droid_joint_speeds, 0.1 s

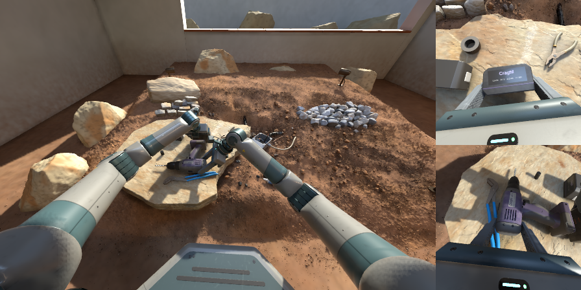R joints 48 11 -50 91 -117 79 -35, 618 112 235, 5 62 -78, 100 1 7, 67. L joints 62 21 -60 73 38 -71 46, 853 151 236, 56 -5 -83, 1 -100 7, 106. Torso joints 87. Camera 138 5 818, 74 4 -67, 5 -100 0

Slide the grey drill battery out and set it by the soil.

[0.00, 0.00, 0.00, 0.00, 0.00, 0.00, 0.00, 0.55, 0.00, 0.00, 0.00, 0.00, 0.00, 0.00, 0.00, 0.25, 0.000]
